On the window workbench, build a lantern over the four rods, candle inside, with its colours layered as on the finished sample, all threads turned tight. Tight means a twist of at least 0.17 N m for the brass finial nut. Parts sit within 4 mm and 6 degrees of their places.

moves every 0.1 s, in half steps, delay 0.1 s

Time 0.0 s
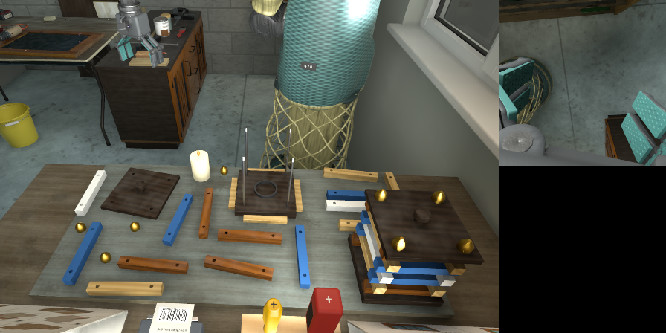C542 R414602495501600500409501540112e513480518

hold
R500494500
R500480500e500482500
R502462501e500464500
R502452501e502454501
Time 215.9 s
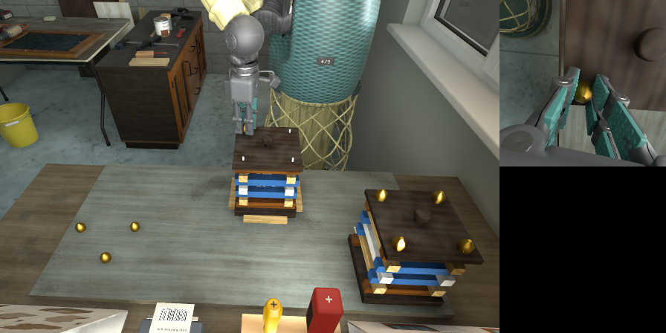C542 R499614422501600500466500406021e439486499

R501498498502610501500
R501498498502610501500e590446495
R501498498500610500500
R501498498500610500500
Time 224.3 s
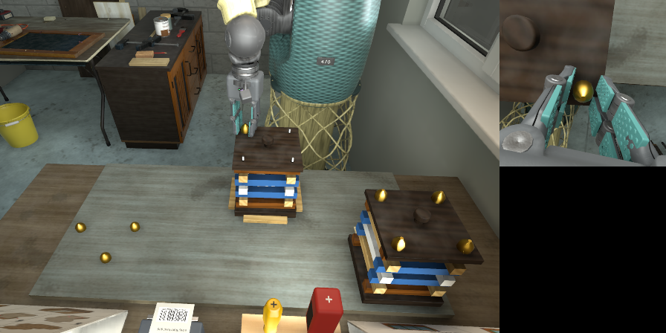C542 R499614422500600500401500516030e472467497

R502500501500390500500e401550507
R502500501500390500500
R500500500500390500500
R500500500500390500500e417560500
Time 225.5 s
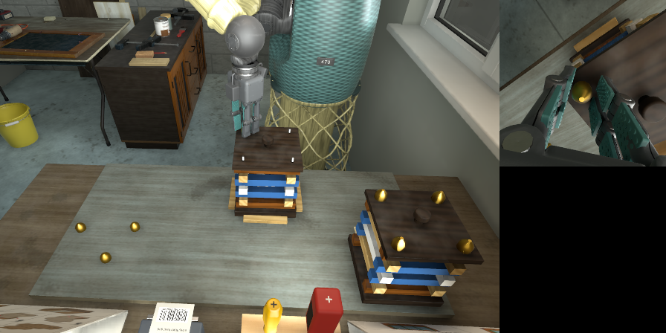C542 R499614422500600500568500427030e424501498

R503500499500394500500
R502500501500394500500
R502500501500396500500e474538496
R502500501500412500500
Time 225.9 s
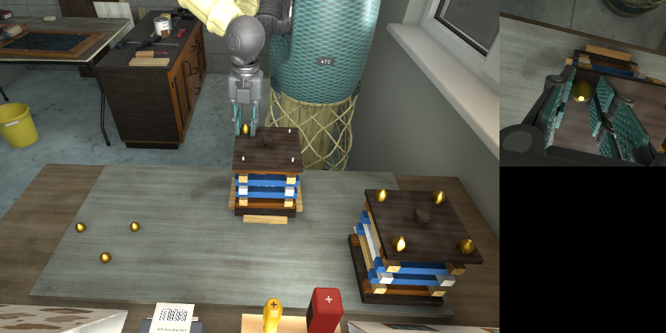C542 R499614422500600500600500498030e417510497

R500502500500434500470
R503500499500478500500
R502498501500526500500
R503498499500566500500e510484504
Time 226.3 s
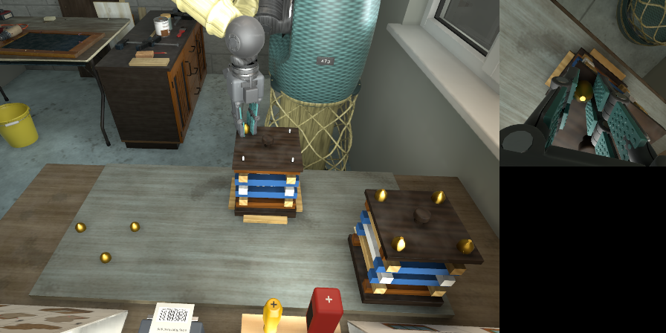C542 R499614422500600500594500534021e414515496

R503498499500592500500
R503498499500602500500
R503498499500604500500e524462503
R503498499500602500500
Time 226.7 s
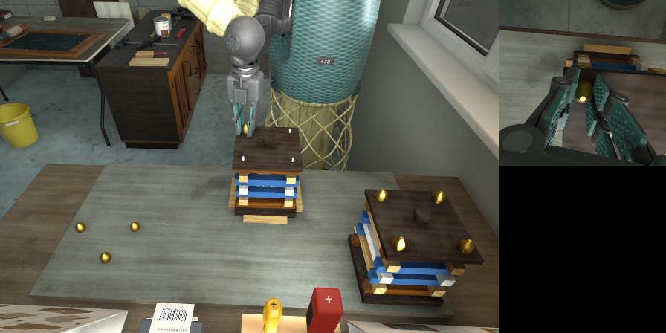C542 R499614422500600500597500474021e418509497

R503498499500602500500
R503498499500604500500e533458504
R503498499500602500500
R503498499500602500500
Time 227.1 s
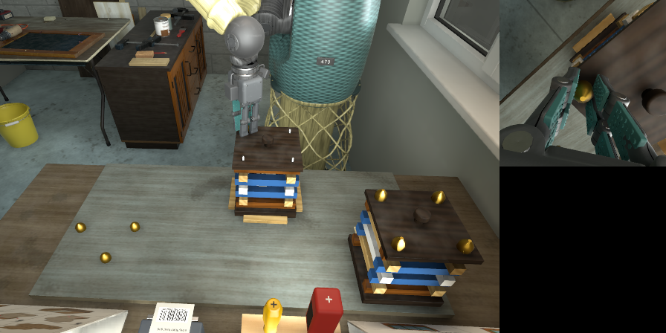C542 R499614422500600500543500410021e424500498

R503498499500602500500e547448501
R503498499500602500500
R503498499500602500500e557448500
R503498499500586500500
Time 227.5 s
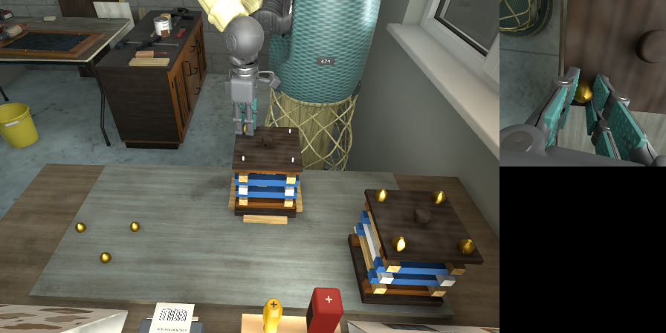C542 R499615422501600500469500405021e434490498

R501498498499564502500
R501498498501554503500e539470498
R501498498500552500500
R501498498500552500500
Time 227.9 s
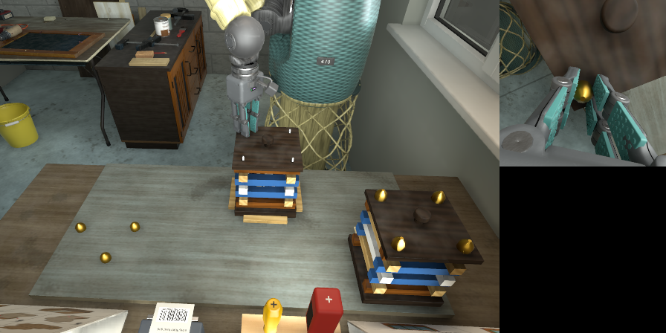C542 R499615422500600500427500431021e444482498

R501498498500550500500
R501498498500540500500
R501496498499526502500
R501496498499520502500
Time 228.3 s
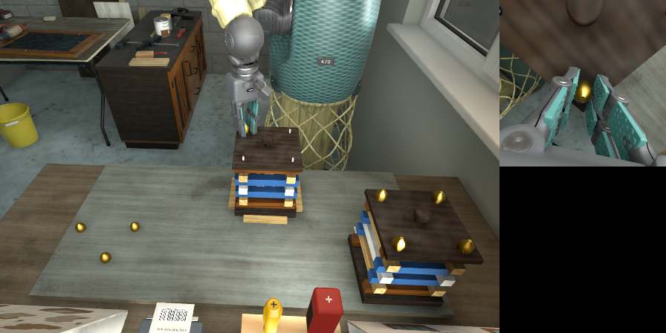C542 R499615422501600500410501457021e452477498

R500500500500494500500
hold
hold
hold
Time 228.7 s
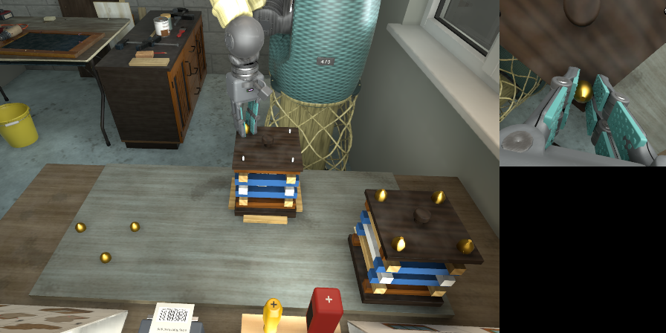C542 R499615422501600500410500457021e453476498

hold
R500500500500498500515
hold
hold
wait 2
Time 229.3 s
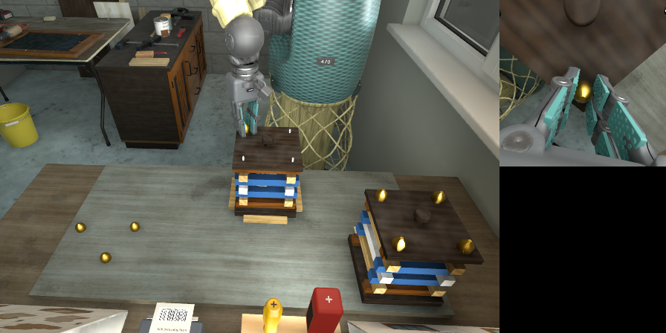C542 R499615422501600500410500457021e452476498

R502500501500498500500
R502484501
R500454500
R485438490500492500506e470502540
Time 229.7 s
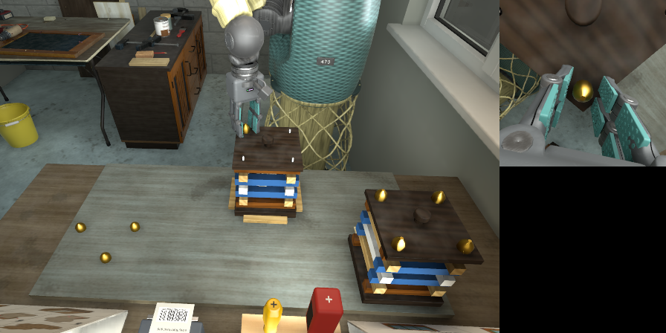C542 R499614422501600500410500456036e452476499

R459444474500478500500
R436474460500466500500
R424510452500462500500
R424538452502462501500
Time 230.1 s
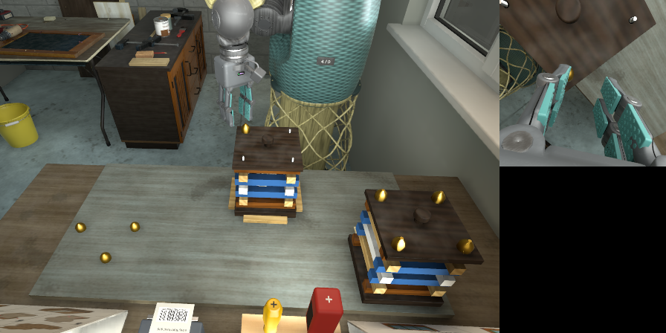C542 R493603419501600499415500447042e443479506

R425548453500462500500e446562469
R425554453499462502500e447564471
R425556453499462502500e453564470
R427556454499462502500e459560472
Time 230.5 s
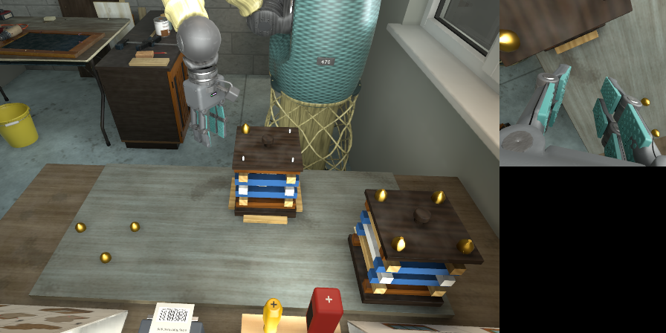C542 R474612407501600500437501423042e431492500

R429554455499462502500e462560474
R429554455499462502500
R427554454497462501500
R427556454497462501500
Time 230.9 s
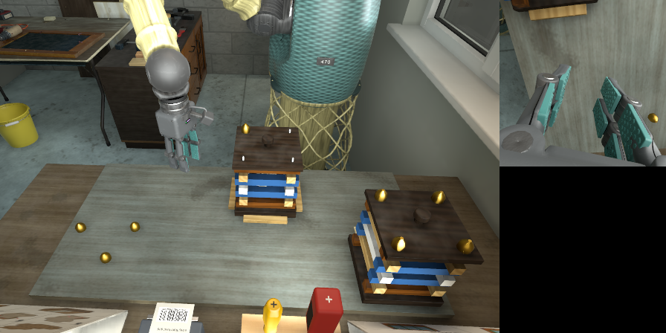C542 R459624397501600501461501408042e422506494

R427556454499462502500
R430554454499462502500
R430554454497462501500e478562475
R431556456497462501500e479564473
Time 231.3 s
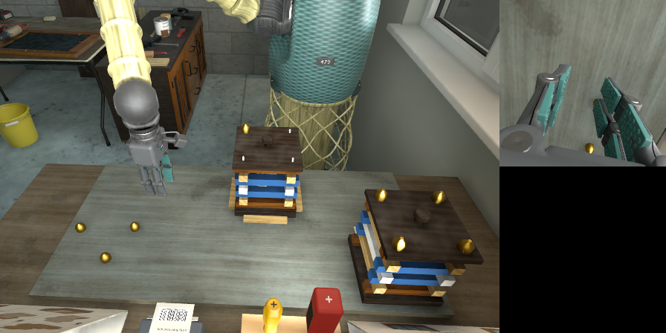C542 R443636387501600501489501401042e417519487

R432556457499464502500e486562470
R442552464499470502500e491552473
R460544473497480501500
R479528484497488501500
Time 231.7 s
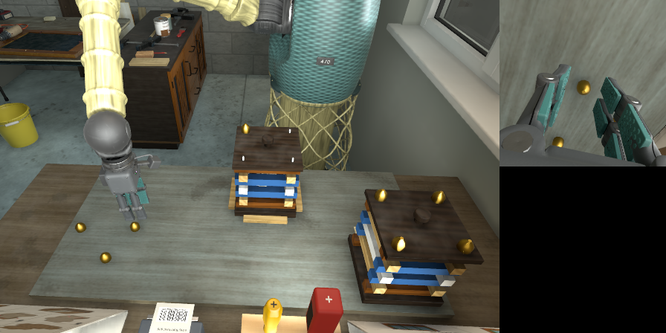C542 R428648378501600501515501401042e414532481

hold
hold
R503498499
hold
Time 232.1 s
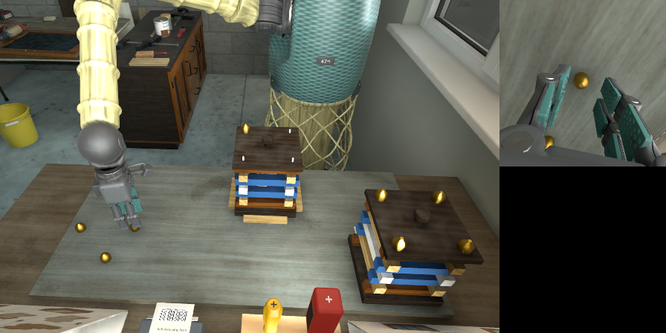C542 R425652376501600500520500402042e414535480

hold
R499520502
R497540505
R498546503500502500500
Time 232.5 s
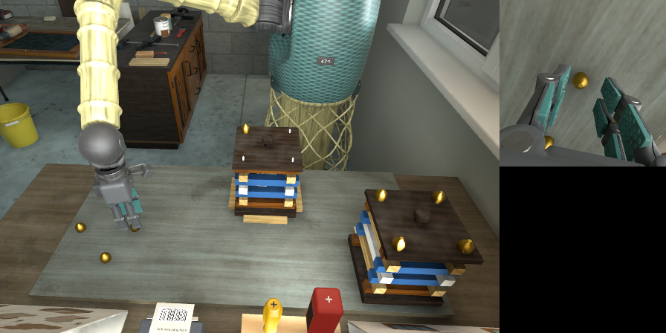C542 R425653376501600500520500402042e414535479

R500536500
R502518501
R502504501
R502498501
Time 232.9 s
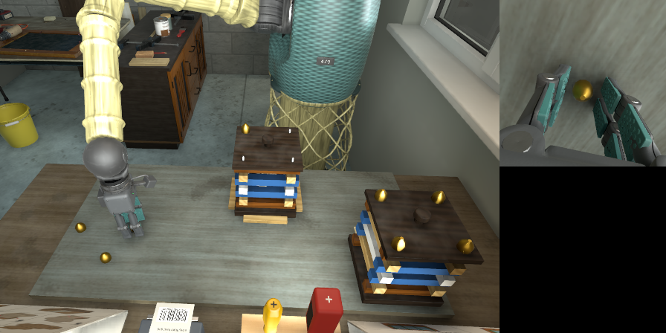C542 R424661376501600500519500402042e414539477

R502498501500500500460
R500498500500500500460
R500498500500500500460
hold
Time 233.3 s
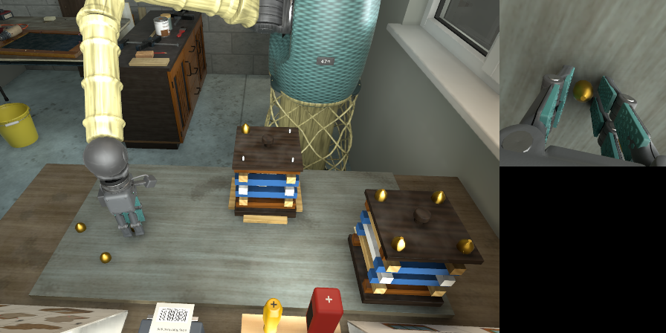C542 R424661376501600500519500402023e414539477

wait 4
R503496502
hold
hold
hold
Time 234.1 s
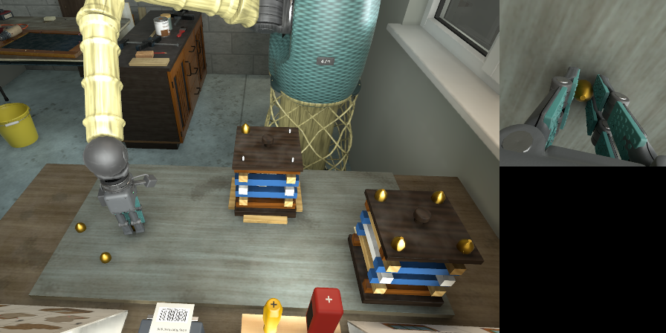C542 R425661377501600500519500402021e414538477

R501470498
R503438499499498502500e496476521
R509408501499492502500e495466530
R518398504500486500500
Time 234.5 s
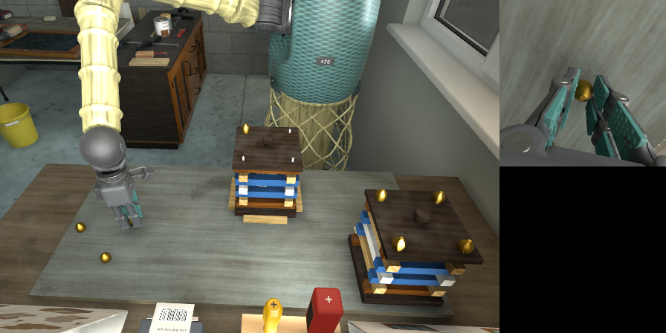C542 R425655376500600500519500402021e414536479

R533398504503482499500
R550406508502480501500
R569418510500480500500e510460518
R583428514500480500500e511464512
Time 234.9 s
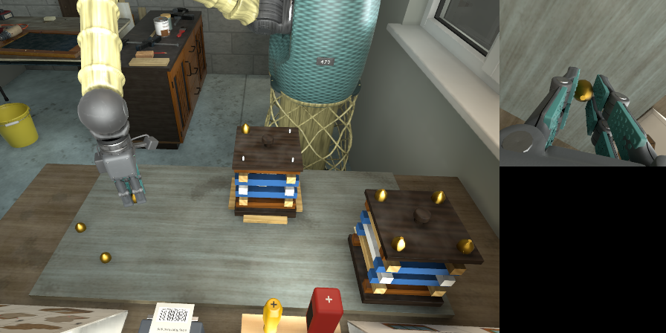C542 R433631378500600499533499406021e414526485

R592444515503480499500e517466503
R600456513503480499500e522468495
R605466514501482498500e524470492
R605466517500482500500e525470490
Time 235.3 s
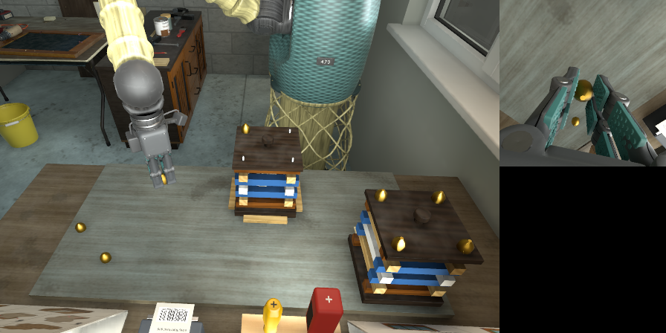C542 R453620381500600500547500412021e418518487

R604468518500480500500
R605468517501480498500
R605468517501482498500
R606468515501482498500e533474481
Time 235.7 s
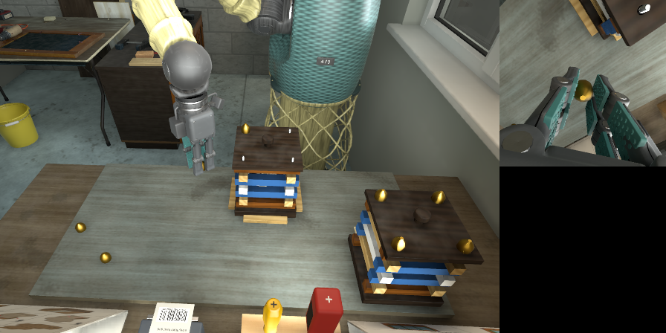C542 R475613385500600500559500419021e424511484

R605468517501480498500e534476479
R605470517501480498500e537476478
R604468515500480500500e540474478
R604470515500482500500
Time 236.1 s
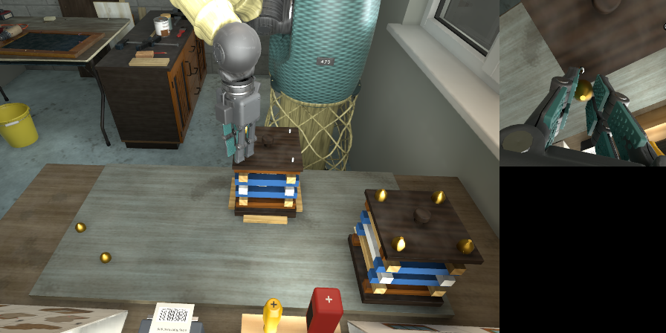C542 R498607389500600500570500429021e432505480

R605472517499482497500
R607480518499480497500
R599498515500482500500e547490463
R584518513500484500500e542500460
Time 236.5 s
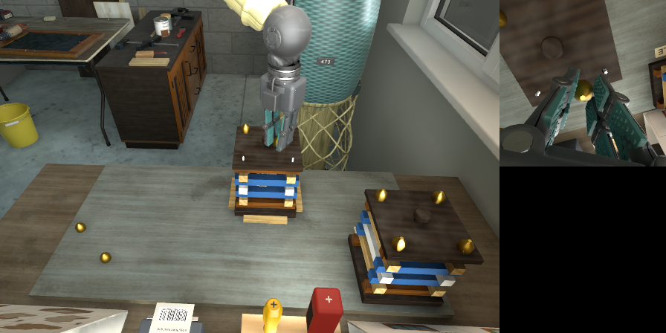C542 R521601393500600499580500440021e443499474

R552536507501486498500
R519542503501490498500
R502528501
hold
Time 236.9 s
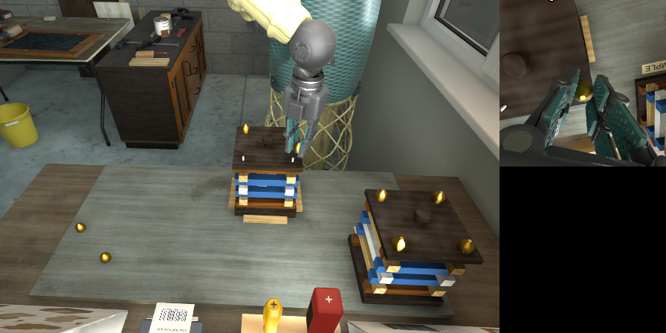C542 R530609394500600500585500447021e450500467

hold
hold
R500500500
R498502496
